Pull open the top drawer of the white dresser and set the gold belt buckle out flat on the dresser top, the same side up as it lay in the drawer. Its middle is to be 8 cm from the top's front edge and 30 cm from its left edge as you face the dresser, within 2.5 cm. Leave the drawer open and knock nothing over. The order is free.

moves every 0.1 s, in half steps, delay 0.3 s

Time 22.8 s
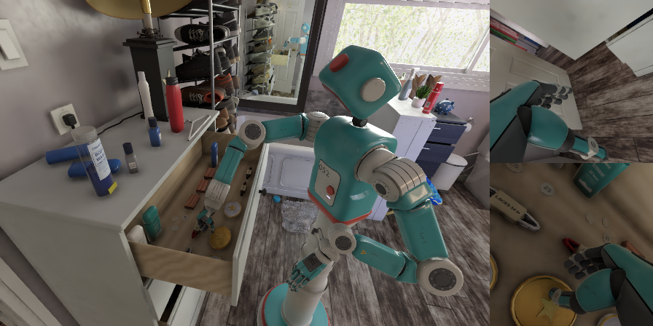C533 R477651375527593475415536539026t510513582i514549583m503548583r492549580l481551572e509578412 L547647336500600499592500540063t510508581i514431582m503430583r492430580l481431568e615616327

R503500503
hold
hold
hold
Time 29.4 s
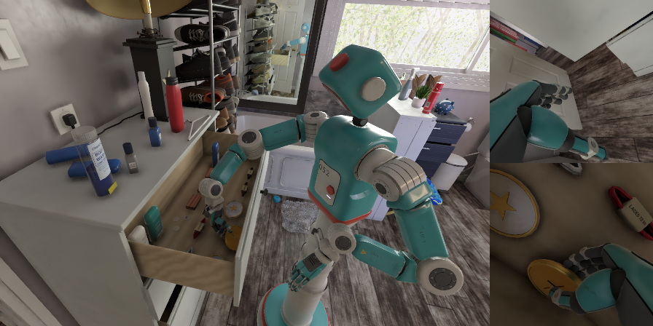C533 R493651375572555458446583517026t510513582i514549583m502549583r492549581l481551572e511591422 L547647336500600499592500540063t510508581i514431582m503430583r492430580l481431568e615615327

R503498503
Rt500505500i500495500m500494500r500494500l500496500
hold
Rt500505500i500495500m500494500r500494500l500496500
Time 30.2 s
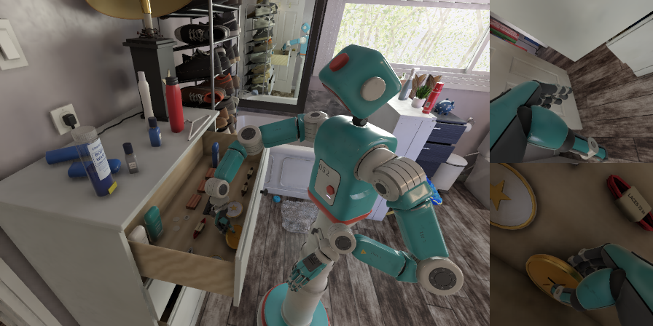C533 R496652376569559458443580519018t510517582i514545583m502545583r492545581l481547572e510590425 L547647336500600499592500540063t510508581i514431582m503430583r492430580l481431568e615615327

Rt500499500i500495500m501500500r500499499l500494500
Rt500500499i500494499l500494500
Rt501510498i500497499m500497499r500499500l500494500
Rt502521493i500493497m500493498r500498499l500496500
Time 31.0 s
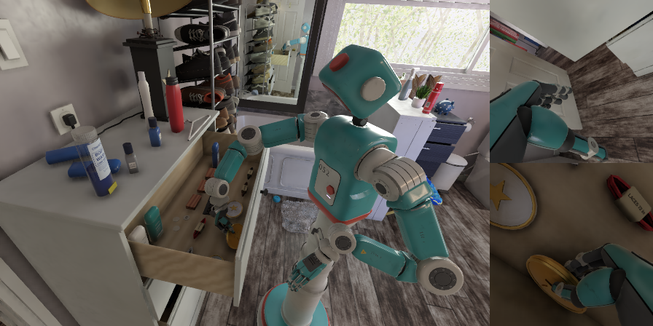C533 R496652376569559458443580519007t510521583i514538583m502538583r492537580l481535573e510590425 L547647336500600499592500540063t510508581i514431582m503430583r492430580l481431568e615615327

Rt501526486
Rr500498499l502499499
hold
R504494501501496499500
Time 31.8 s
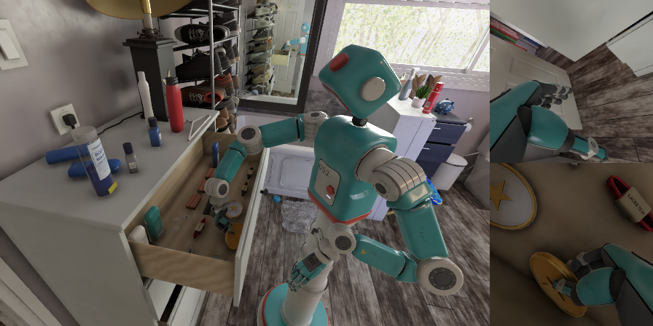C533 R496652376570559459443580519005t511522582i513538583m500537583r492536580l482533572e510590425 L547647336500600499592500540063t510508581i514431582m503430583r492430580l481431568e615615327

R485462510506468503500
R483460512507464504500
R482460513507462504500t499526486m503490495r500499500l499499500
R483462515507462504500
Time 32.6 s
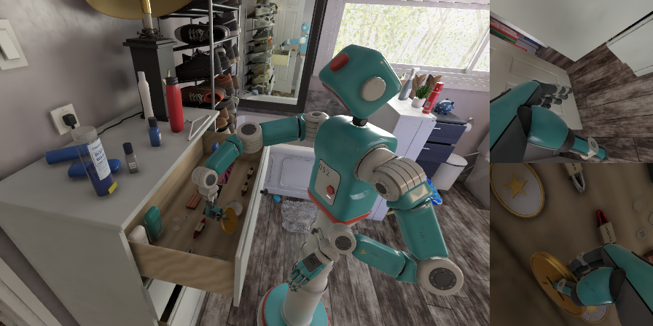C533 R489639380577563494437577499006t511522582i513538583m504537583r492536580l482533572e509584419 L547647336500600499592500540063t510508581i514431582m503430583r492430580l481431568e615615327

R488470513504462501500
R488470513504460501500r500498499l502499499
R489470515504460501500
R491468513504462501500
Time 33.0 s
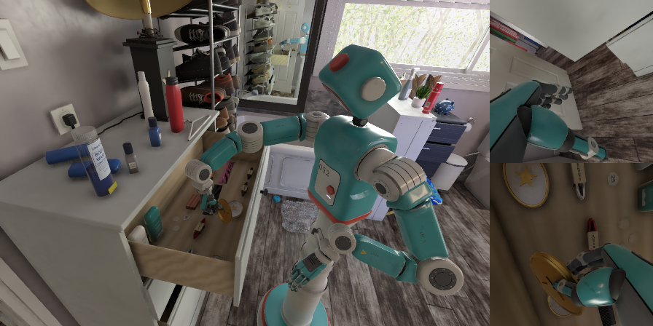C533 R485633384574565517437576484006t510522582i513538583m505537583r492536580l482533572e509581415 L547647336500600499592500540063t510508581i514431582m503430583r492430580l481431568e615615327

R492468514504462501500
R492466514504462501500l502500500
R492466514504462501500
R493464513504460501500
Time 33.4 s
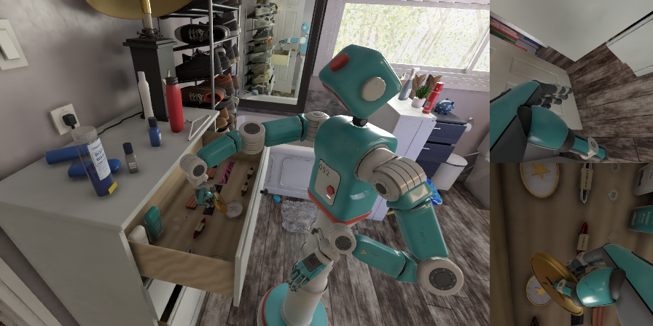C533 R482627386566564540443577470006t510522582i513538583m505537583r492536580l483533572e510579410 L547647336500600499592500540063t510508581i514431582m503430583r492430580l481431568e615615327

R495462514504460501500
R496462513506462503500
R496462513506462503500t499526487i500485493m499490495l500499499
R498460514504462501500e499470507 Le494502497
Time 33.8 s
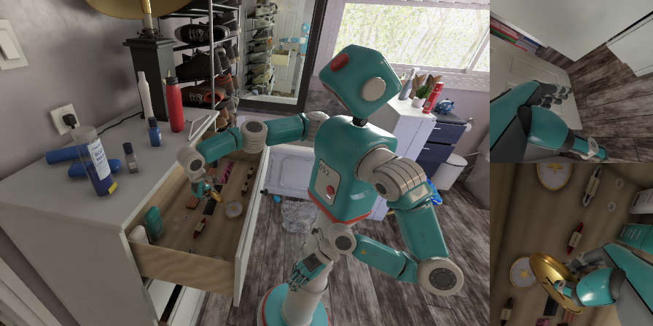C533 R478620389551563558453577457006t510522582i513538583m505538583r491537580l484535572e511576407 L547647336500600499592500540063t510508581i514431582m503430583r492430580l481431568e615615327

R499458513504462501500
R499456513504462501500t500527486m498490495l499500500
R499454513506462500500
R498456511506462500500
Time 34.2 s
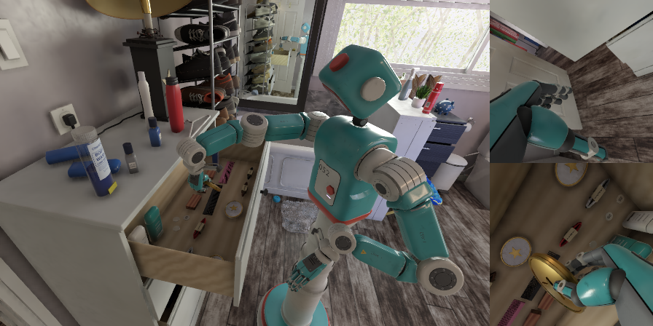C533 R476612391532561572465579449006t510522582i513538583m505537583r491537580l483535572e510571409 L547647336500600499592500540063t510508581i514431582m503430583r492430580l481431568e615615327

R499460510504462501500t501527486l501499500
R498464511504462501500
R495470511506462503500
R492476512506462503500
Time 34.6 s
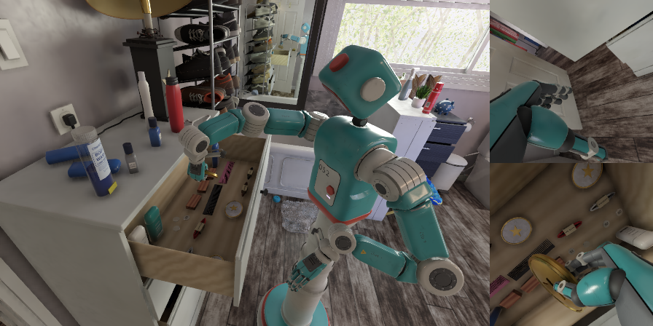C533 R474603393510558580480580444006t509522582i513537583m503537583r491537580l482535572e510564411 L547647336500600499592500540063t510508581i514431582m503430583r492430580l481431568e615615327

R492482512506460503500
R492486512506462503500
R490486510507462504500e503486511
R489486512507462504500
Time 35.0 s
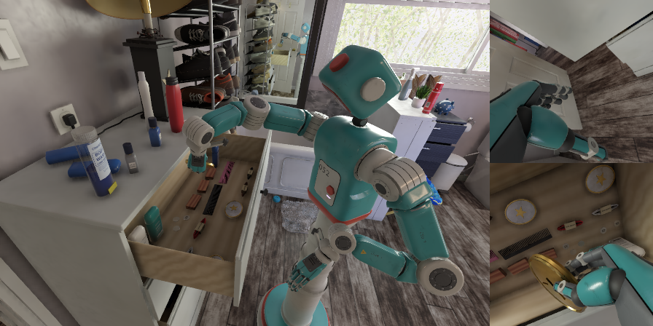C533 R472597395489556582493582443006t509522582i513537583m503537583r491537580l483535572e510560415 L547647336500600499592500540063t510508581i514431582m503430583r492430580l481431568e615615327

R491484513506462503500
R491484513506462503500
R489484512507462501500
R489484512507462501500t502527486i500486494r501497499l499499499
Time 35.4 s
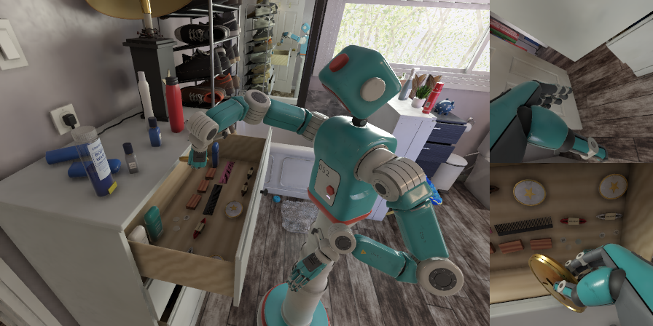C533 R468594397463551578509585448006t509522582i513537583m503537583r491537580l483535572e511557419 L547647336500600499592500540063t510508581i514431582m503430583r492430580l481431568e615615327

R486482512507462501500
R485482513506462503500
R483484515507462501500i502484492
R479484516507462501500
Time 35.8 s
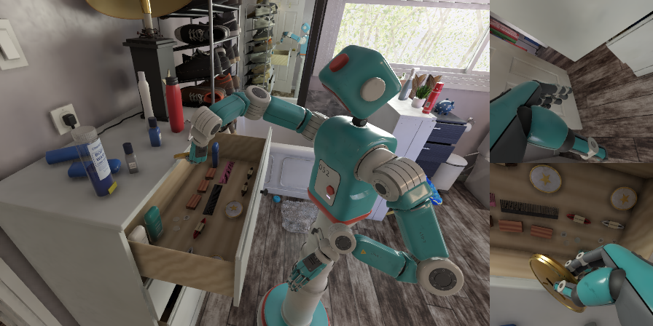C533 R465591399444548568520587455006t509522582i513537583m503537583r491537580l483535572e511556424 L547647336500600499592500540063t510508581i514431582m503430583r492430580l481431568e615615327

R475486515506462500500
R471488519506462500500t502527486i500486494
R467492521507462501500
R464494521507462501500e500502506
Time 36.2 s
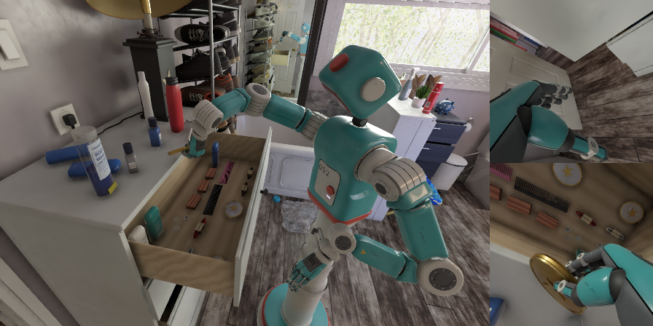C533 R461587401427544552530589467006t509522582i512538583m503537583r492536580l482534571e511555428 L547647336500600499592500540063t510508581i514431582m503430583r492430580l481431568e615615327

R460496523507464501500i502484492
R461498521506468503500
R465502520504472501500
R472508515503482500500i500485493
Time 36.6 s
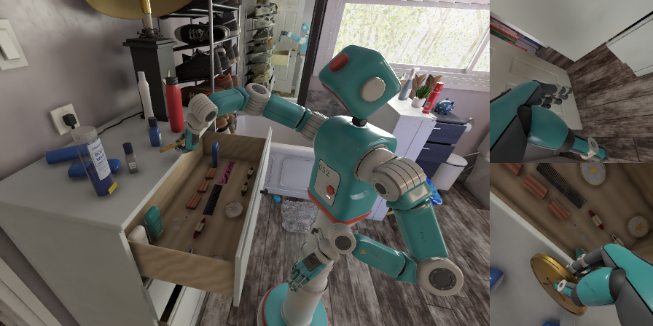C533 R453585404415542532538591480006t509522582i511538583m503537583r492536580l482534571e511556431 L547647336500600499592500540063t510508581i514431582m503430583r492430580l481431568e615615327

R479516508501492501500
R483524503i499487494
R484526502i498489495
R486522503500500500500t502527486i496491496
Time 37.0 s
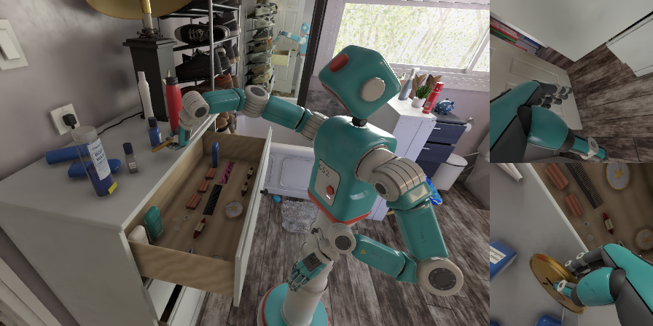C533 R445586408410541515540591492006t510522582i513537583m503537583r492536580l482534571e510558431 L547647337500600499592500540063t510508581i514431582m503430583r492430580l481431568e615615327

R492516503t503528486i495493497l501499500
R497510503i497490496
Rt503526487i499486494
R504500501i499484493r500497498
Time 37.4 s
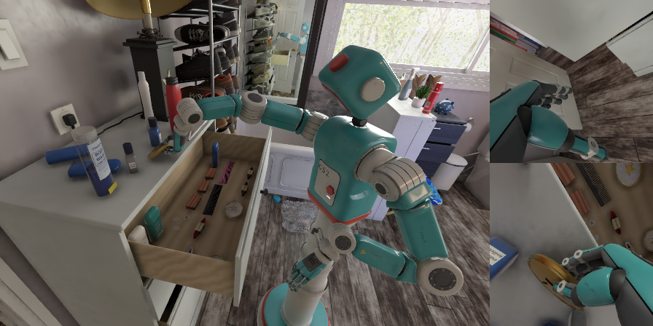C533 R439591409410541513540591494006t509521582i516537583m503537583r492537580l482535571e509562427 L547647336500600499592500540063t510508581i514431582m503430583r492430580l481431568e615615327

hold
hold
Ri500483492r500498499l499500500
hold
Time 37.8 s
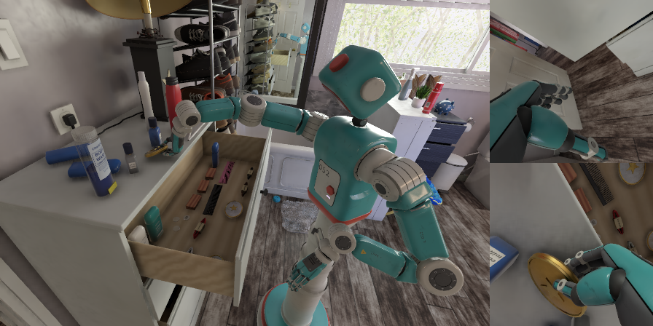C533 R438593409409540513540591494006t511522582i515539583m503537583r492536580l483535572e509563426 L547647336500600499592500540063t510508581i514431582m503430583r492430580l481431568e615615327

R507500501
R508500500t501525487i499484493m500489494l501499500
hold
R506498500
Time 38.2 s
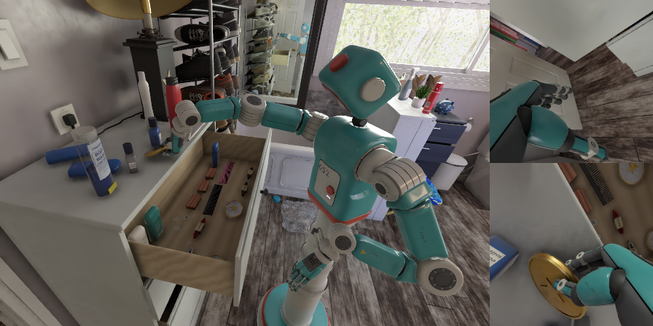C533 R438593409410541513540591494006t511522582i514539583m503537583r492536579l482535572e509563426 L547647336500600499592500540063t510508581i514431582m503430583r492430580l481431568e615615327

Ri501482492m501490495r500499500
Ri501481491l499500500
Rt500519492i502484493m501492496
R504494501501500496500t500507498i499495498m500497499l500499500
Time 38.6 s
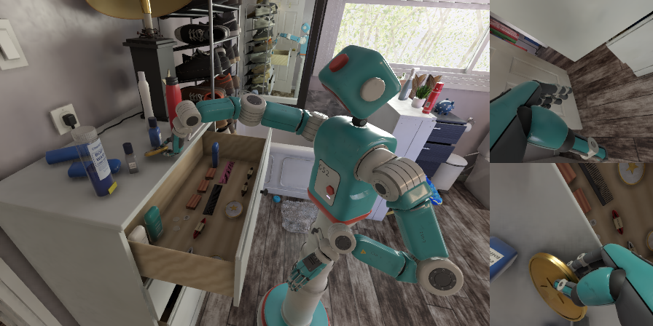C533 R439593409409540513540591494005t510523582i511539583m502537583r492536579l483534572e509563426 L547647337500600499592500540063t510508581i514431582m503430583r492430580l481431568e615615327

R506490503501500493500t500499500i498501500m500501500r500500499l501500500
R507492501t500498500i499504500m499503500r500503500l500503500
R506494500499500501500t500501500i499501500m499500500r500501500l500501500
R504494501t500499500i499502500m499502500r500502500l500503500
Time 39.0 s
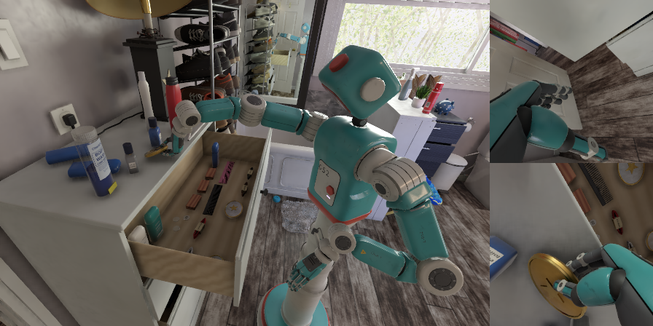C533 R439592409410542513541591494006t510522582i511538583m503537583r491536580l482534572e509563425 L547647337500600499592500540063t510508581i514431582m503430583r492430580l481431568e615615327

R503492503t500495499i499505499m500507499r500505500l500506500
R503492503500500503500t500484499i501517499m500519498r500515501l500517501
R504492501502500504500t500497500i502505500m501508500r500505500l500512501
R506492503t500489500i503511500m501511500r500511500l499513500
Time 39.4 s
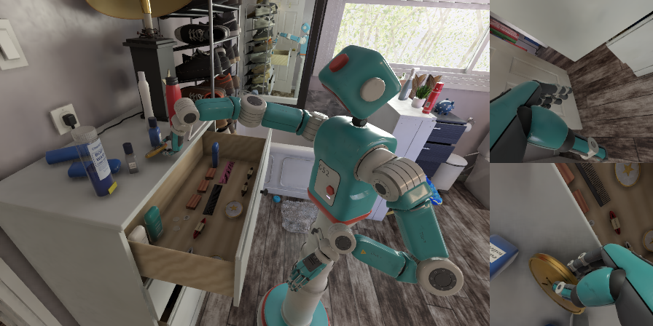C533 R439591408411543513542590494010t510520583i511541583m502540584r491538580l482536572e509563424 L547647336500600499592500540063t510508581i514431582m503430583r492430580l481431568e615615327

R506492503t500495500i502504500m501504500r501509499l500508499
R507492501499500499500t500483500i501516500m500516500r500523498l500516495
R508490500498500496500t500484499i501515499m500514500r501524497l500514495
R513492501500500494500r500512499
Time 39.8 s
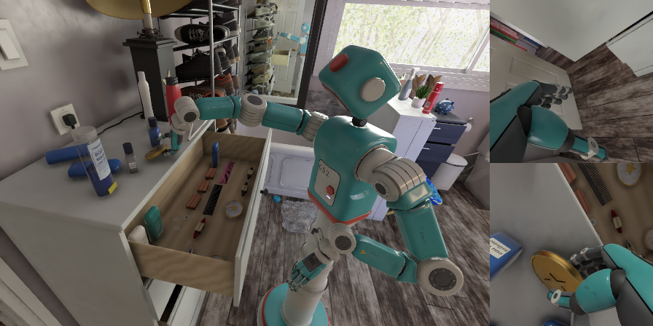C533 R438590408410541513541591494031t510511582i512551583m502553583r491549580l482551573e509562424 L547647336500600499592500540063t510508581i514431582m503430583r492430580l481431568e615615327

R517498499498500493500i501504499r500501501
R520500499498500490500
R521500501498500490500
R523498499498500490500
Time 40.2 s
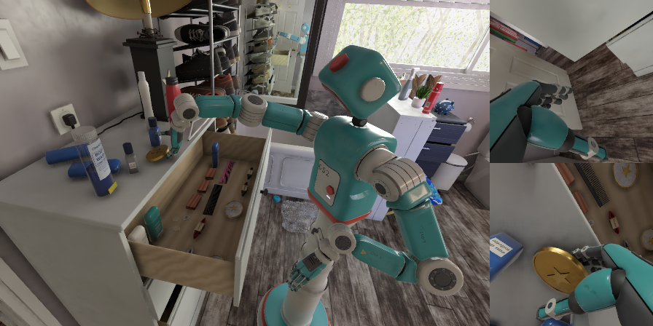C533 R439588408411543513543590494063t510494582i514569582m503569583r492574579l482568568e509561422 L547647336500600499592500540063t510508581i514431582m503430583r492430580l481431568e615615327

R523496499500500489500
R525486499498500487500i500499500
R532474498498500487500
R538460497497500486500
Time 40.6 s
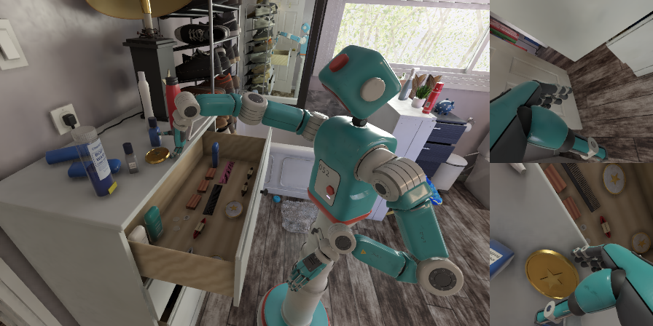C533 R442588408414549513549587493063t510492581i514570582m503570583r491571580l482568568e509561424 L547647336500600499592500540063t510508581i514431582m503430583r492430580l481431568e615615327

R544452497498500484500
R539454496498500487500
R534464496498500490500
R521478498498500493500
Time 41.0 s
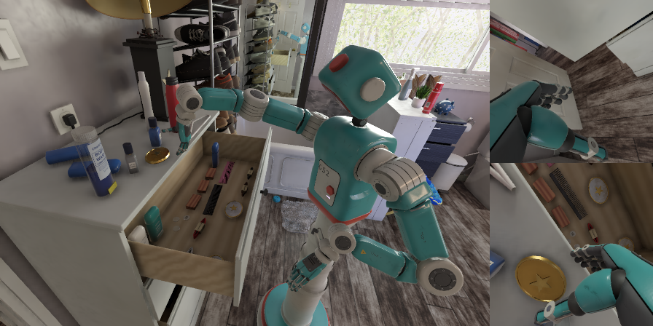C533 R448583407419558512557582492063t510492581i514569582m503570583r491571580l482568568e510557425 L547647336500600499592500540063t510508581i514431582m503430583r492430580l481431568e615615327

R510492501
hold
hold
hold
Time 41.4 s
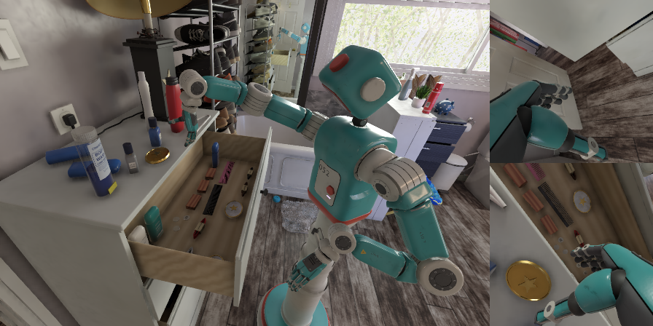C533 R454576406424564511563577491063t510492581i514569582m503570583r491571580l482568568e512553424 L547647336500600499592500540063t510508581i514431582m503430583r492430580l481431568e615615327

hold
R504500504
hold
hold
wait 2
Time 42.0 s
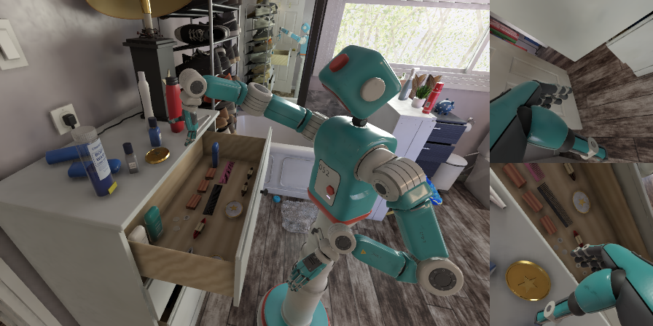C533 R454576406424564511564577491063t510492581i514569582m503570583r491571580l482568568e512553424 L547647336500600499592500540063t510508581i514431582m503430583r492430580l481431568e615615327

hold
hold
hold
hold
